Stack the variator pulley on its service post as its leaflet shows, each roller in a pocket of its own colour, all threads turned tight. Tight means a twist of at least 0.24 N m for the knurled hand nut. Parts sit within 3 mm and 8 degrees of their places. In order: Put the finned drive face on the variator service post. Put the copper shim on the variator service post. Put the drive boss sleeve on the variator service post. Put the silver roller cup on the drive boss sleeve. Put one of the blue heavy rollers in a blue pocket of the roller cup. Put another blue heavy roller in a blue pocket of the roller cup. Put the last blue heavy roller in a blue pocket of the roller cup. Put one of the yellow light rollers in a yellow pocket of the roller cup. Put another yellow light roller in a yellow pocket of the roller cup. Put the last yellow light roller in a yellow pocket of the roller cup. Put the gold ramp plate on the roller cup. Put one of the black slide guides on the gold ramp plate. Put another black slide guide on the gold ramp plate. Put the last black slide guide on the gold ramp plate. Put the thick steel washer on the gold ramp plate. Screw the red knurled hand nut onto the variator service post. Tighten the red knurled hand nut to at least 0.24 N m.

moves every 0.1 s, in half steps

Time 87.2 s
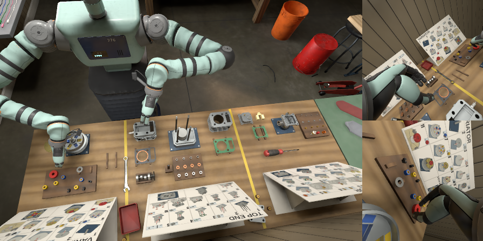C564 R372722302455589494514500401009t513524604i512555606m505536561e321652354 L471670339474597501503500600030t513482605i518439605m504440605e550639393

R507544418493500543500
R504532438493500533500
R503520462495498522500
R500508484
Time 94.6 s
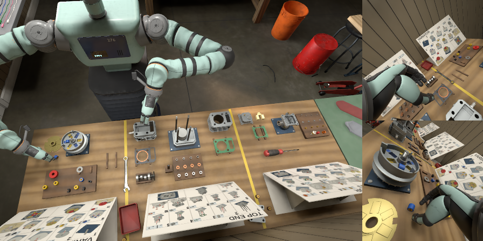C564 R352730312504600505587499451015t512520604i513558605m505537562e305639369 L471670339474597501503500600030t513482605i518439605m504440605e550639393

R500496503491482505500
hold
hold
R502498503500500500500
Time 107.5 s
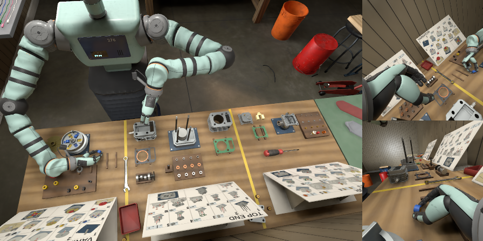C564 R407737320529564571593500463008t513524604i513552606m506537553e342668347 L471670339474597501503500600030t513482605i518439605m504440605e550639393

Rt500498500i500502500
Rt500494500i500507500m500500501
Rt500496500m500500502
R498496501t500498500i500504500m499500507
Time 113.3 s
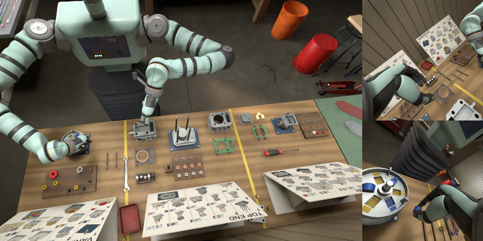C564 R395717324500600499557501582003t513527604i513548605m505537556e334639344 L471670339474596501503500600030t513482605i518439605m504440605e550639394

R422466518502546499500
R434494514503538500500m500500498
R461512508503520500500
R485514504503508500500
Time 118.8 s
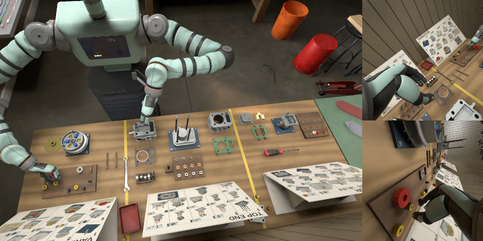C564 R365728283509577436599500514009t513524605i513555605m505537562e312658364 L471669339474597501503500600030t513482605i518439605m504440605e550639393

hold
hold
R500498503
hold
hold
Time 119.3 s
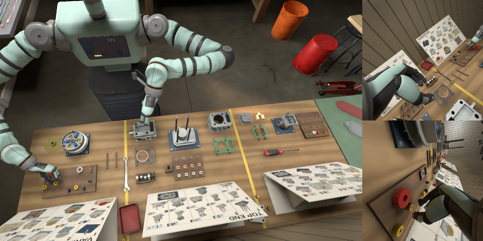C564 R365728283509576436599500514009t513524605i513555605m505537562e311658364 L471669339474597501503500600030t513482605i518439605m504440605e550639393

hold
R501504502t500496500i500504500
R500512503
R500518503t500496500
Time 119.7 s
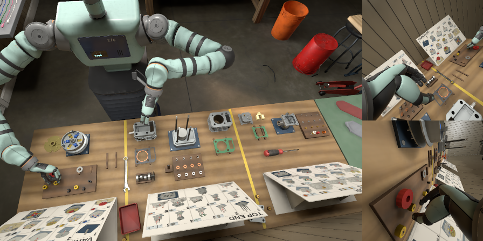C564 R365730283509576436599500514013t513521605i513557605m505537562e312659364 L471669339474597501503500600030t513482605i518439605m504440605e550639393

R500522503
R500518503
R498510501500500500500
hold
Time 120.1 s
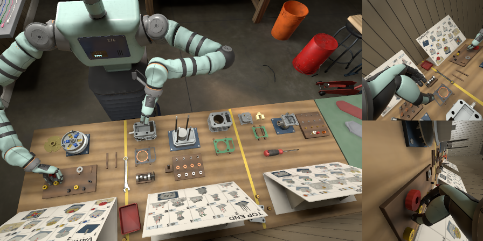C564 R365734283509577436599500514015t513520605i513559605m505537562e313663364 L471669339474597501503500600030t513482605i518439605m504440605e550639393

hold
R501496502500500500500
hold
Rt500504500i500499500
R500498503t500506500i500493500
Ri500491500
Rt500505500i500496500
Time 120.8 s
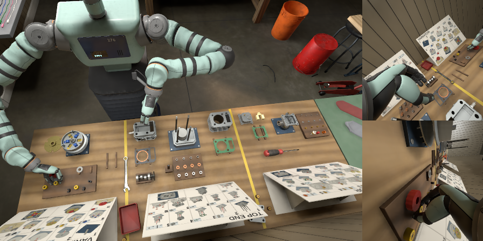C564 R365734283509577436599500514008t513524605i513554605m505537562e313663364 L471669339474597501503500600030t513482605i518439605m504440605e550639393

Rt500505500i500496500
Rt500504499i500498499
Rt501507498i501493498m500500498
Rt502510496i502489496m500500497
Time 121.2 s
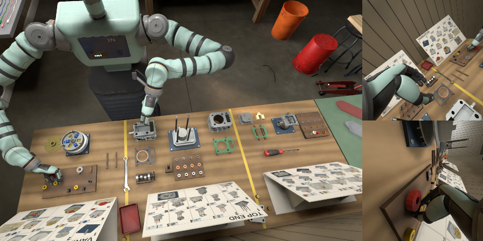C564 R365734283509577436599500514006t512526605i513553605m505537561e313663364 L471670339474597501503500600030t513482605i518439605m504440605e550639393

R501494502t501506498i501493498
R501486502t500503499i500496499m500500497
R501478504503502500500m500500497
R500470510516514500500
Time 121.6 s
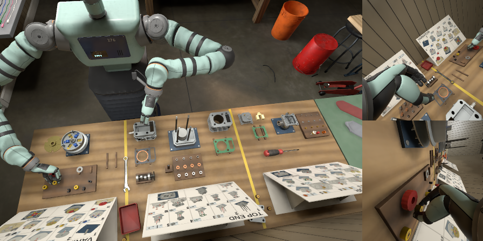C564 R365732284507578438599500512006t513525604i513552605m506537558e313661364 L471670339474597501503500600030t513482605i518439605m504440605e550639393

R498464517528528500500m500500498
R495468527540540499500t501505499i501495499m500500498
R492474529550548496500t501507498i501493498m500500498
R488482530554552491500t501508498m500500498
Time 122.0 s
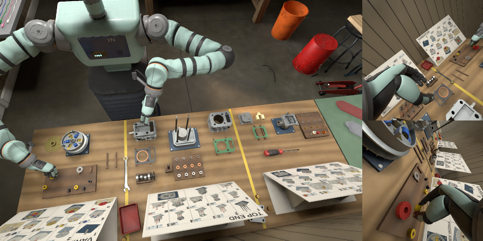C564 R363726290494594466598499479006t513526604i513552605m506537555e313643359 L471669339474597501503500600030t513482605i518439605m504440605e550639393

R488490530554554485500t501509497i501492497m500500498
R486494531552554479500t501510497i502491497m500501498
R484496531549554474500
R482502532545552470500
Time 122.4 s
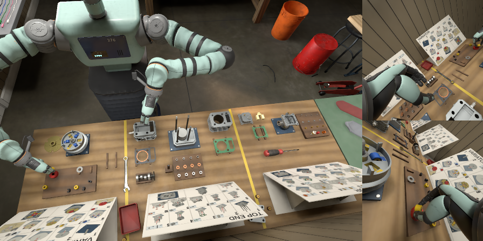C564 R360726298505600506581499441006t513526604i514552605m506538553e313637358 L471670339474597501503500600030t513482605i518439605m504440605e550639393

R480506533541552465500
R479510535536552461500
R480516536533552458500
R480518539528552455500
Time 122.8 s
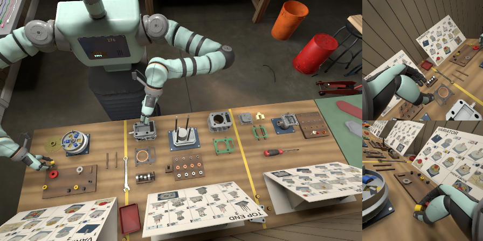C564 R357729305536591523554500416006t513526604i514552605m506538553e307643365 L471669339474597501503500600030t513482605i518439605m504440605e550639394

R481522540521552453500
R481526540517548454500
R483526536512542457500
R489524524505530471500
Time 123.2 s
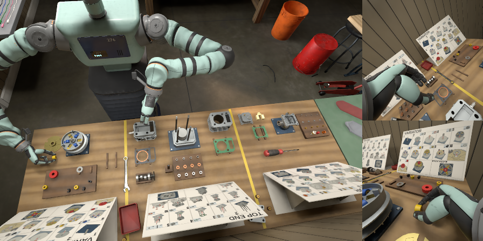C564 R353734313573567514518501402006t513526604i514552605m506538553e300654378 L471669339474597501503500600030t513482605i518439605m504440605e550639394

R497520512500514487500
R501510504499504496500t501507498i500492498m500500499
R502502503t501504499i500496499
Rt501503499i500497499m500500501
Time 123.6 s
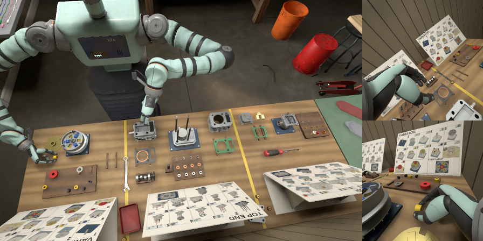C564 R353737314576564511514500401007t513526604i513552605m506538552e300659381 L471670339474597501503500600030t513482605i518439605m504440605e550640393

Rm500499502
Rt500502499i500497499m500500502
Rt500501500i500499500m500500499
Rt500499500i500501500
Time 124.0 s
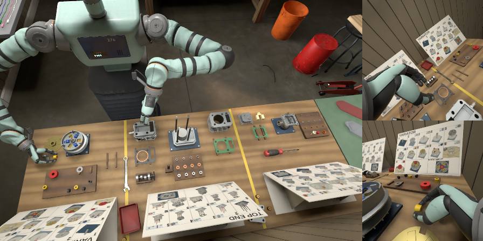C564 R353737314576564511514500401008t513525604i513553605m506538554e300659381 L471669339474597501503500600030t513482605i518439605m504440605e550640393

hold
Rt500498500i500502500
Rt500498500i500503500
Rt500497500i500503500
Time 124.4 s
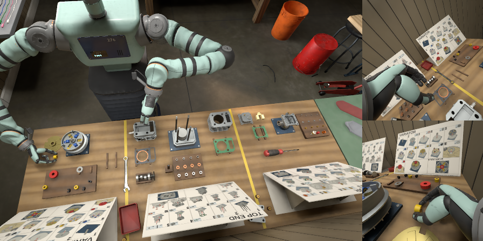C564 R353737314576564511514500401011t513523604i513556605m506537553e300659381 L471669339474597501503500600030t513482605i518439605m504440605e550640393

Ri500503500m500499504
R501494502t500498500m500499506
R501486502m500499507
R503478500500498503500i500501500m500500505
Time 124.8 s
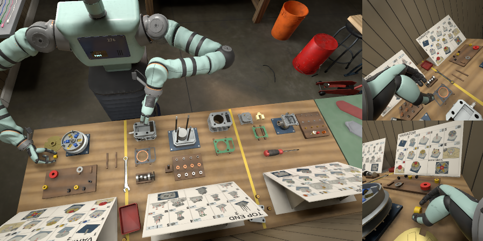C564 R353735314576564511514500401013t513521604i513558605m506536559e300658381 L471669339474597501503500600030t513482605i518439605m504440605e550640393

R504472499497484510500m499500504
R505468496494466518500
R508472494493450526500
R508480494488438533500
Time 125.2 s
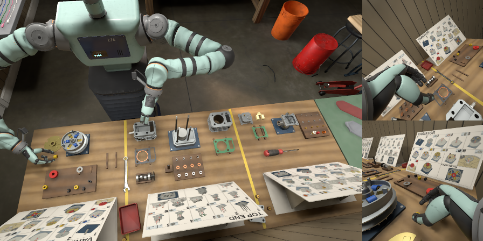C564 R354730313559576527543499410014t513521604i513559605m505536562e302650375 L471669339474597501503500600030t513482605i518439605m504440605e550640393

R509484495482434532500
R512488499478434530500
R510492500474432528500
R508494501471432525500
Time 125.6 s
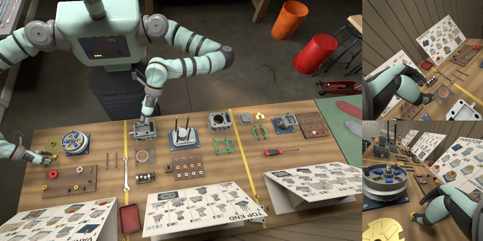C564 R355729312524591532582499443014t513521604i513559605m505536562e307646366 L471669339474597501503500600030t513482605i518439605m504440605e550639393

R508494501468434520500
R510494503467434516500
R508496504466434512500e515490483
R505498503465436507500e512494486
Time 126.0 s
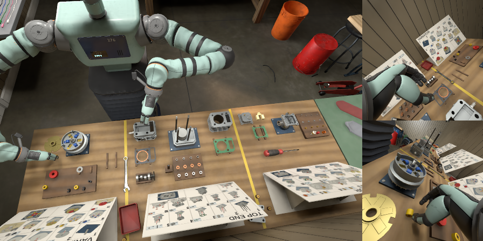C564 R356729312502599513600499490014t513521604i513559605m505536562e311644361 L471670339474597501503500600030t513482605i518439605m504440605e550639393

R504498505471448502500
R502498503480462501500
R502498503489480499500
hold
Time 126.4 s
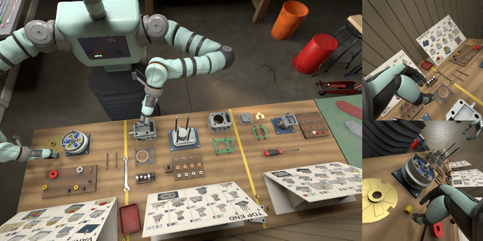C564 R356730312501600500599500514014t513521604i513559605m505536562e311644361 L471669339474597501503500600030t513482605i518439605m504440605e550639393

hold
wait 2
R498502507501500502500
R494506512501498502500
R494512515
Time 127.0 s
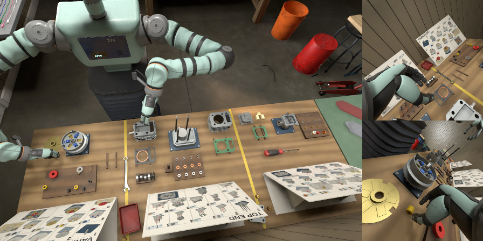C564 R355731313500600500599500515014t513521604i513559605m505536562e311644361 L471670339474597501503500600030t513482605i518439605m504440605e550640393

R494516515500498500500
R496514511
R499508506
R501502502
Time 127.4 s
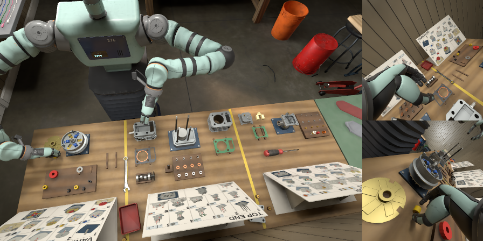C564 R354734315500600500599500516014t513521604i513559605m505536562e311646362 L471669339474597501503500600030t513482605i518439605m504440605e550640393

hold
hold
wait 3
Rt500504500i500496500
hold
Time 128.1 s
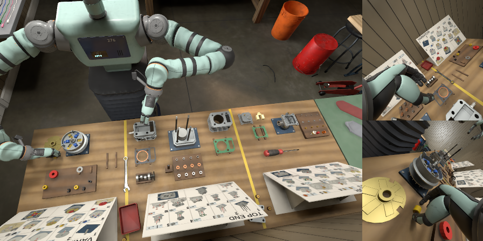C564 R354734315500600500599500516012t513522604i513557605m505536562e311646361 L471669339474597501503500600030t513482605i518439605m504440605e550640393

hold
Rt500503500i500496500
Ri500496500
Rt500503500i500496500
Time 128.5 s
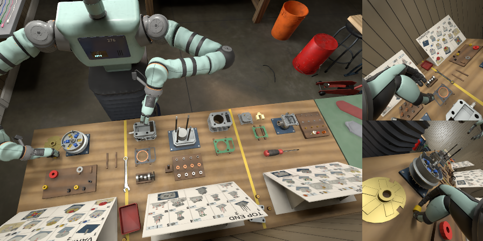C564 R354734315500600500599500516006t513526604i513553605m505536562e311646361 L471669339474597501503500600030t513482605i518439605m504440605e550640393

Ri500496500
Rt500503500i500495500
Rt500499500i500499500
Rt500505499i500495498m500500499
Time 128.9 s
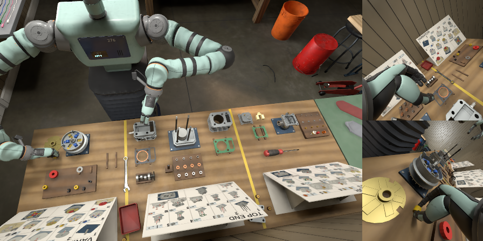C564 R354734315500600501599500516004t513526604i513551606m505536562e311646361 L471669339474597501503500600030t513482605i518439605m504440605e550640393

Rt501510497i502490496m501500497
Rt501513496i502488496
R502492503i502489496m500500497
R504480505t501513496i502488496m500500497
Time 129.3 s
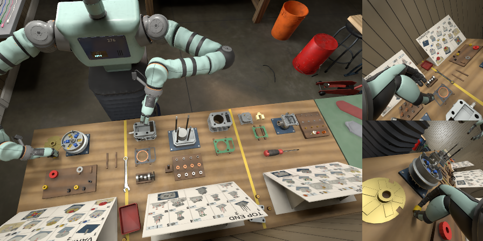C564 R355734315500600500599500516003t513528604i514549605m505536559e311646361 L471670339474597501503500600030t513482605i518439605m504440605e550640393

R512456509500508500500
R526430513500518500500m500500497
R542416521500528500500
R555414528500538500500
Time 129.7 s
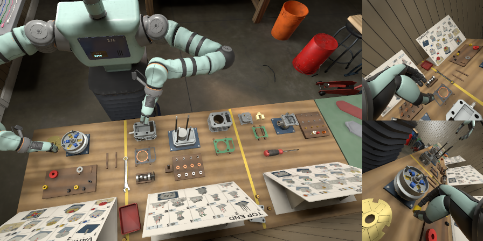C564 R361719318499600500600501499002t513528604i514549605m505536556e306636366 L471669339474597501503500600030t513482605i518439605m504440605e550640393

R564434533500544500500m500500498
R571470535500550500500
R559498530502542499500
R538510519502524496500t502513496m500501499
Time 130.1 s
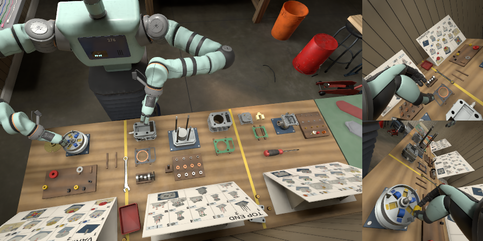C564 R375714324499600500595501468002t513528604i514549605m505537554e306627367 L471669339474597501503500600030t513482605i518439605m504440605e550640393

R516512510500510497500e514494486
hold
hold
hold
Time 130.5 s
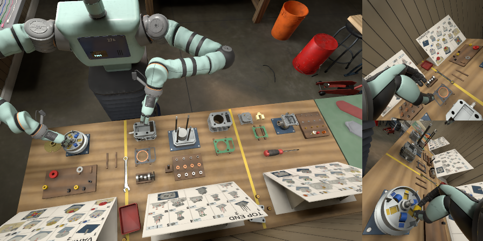C564 R376715325500600500594500465003t513528604i514549605m505537553e308626366 L471670339474597501503500600030t513482605i518439605m504440605e550639393

R501498502
hold
hold
hold
hold
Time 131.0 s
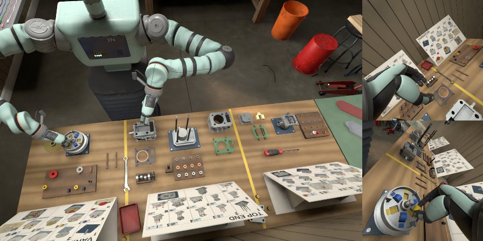C564 R376716325500600500594500465003t513528604i514549605m505537553e308626366 L471670339474597501503500600030t513482605i518439605m504440605e550639393

R500504503500504500500
R501512502
R501516502500504500500
R500518500t503512496m500500499
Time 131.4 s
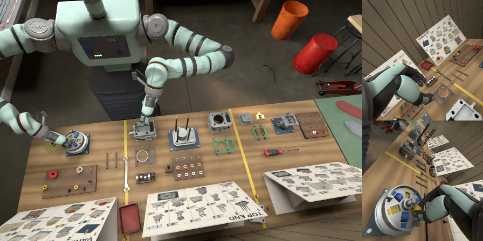C564 R376718325500600500593500463003t513528604i514549605m505537553e309627364 L471669339474597501503500600030t513482605i518439605m504440605e550639393

R500514500500502500500
R501508502
hold
hold
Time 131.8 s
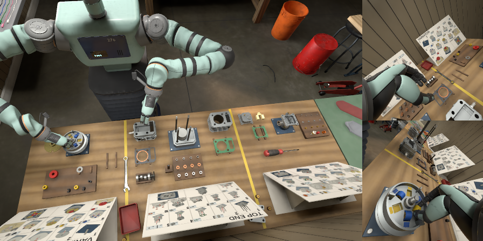C564 R376721325500600501592500462003t514528604i514549605m505537552e310628363 L471669339474597501503500600030t513482605i518439605m504440605e550639393

hold
hold
hold
Rt501506498i500494498
Rt500501500i500499500
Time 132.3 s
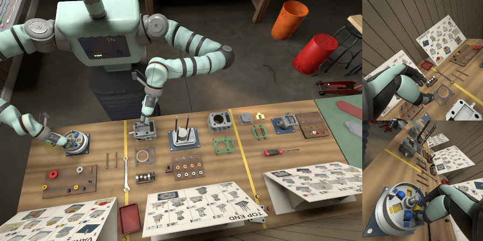C564 R376721325500600501593500462003t514528604i514549605m505537552e310628363 L471669339474597501503500600030t513482605i518439605m504440605e550639393

Rt500499500i500501500
Rt500499500i500502500
Rt500498500i500502500
Rt500498500i500502500
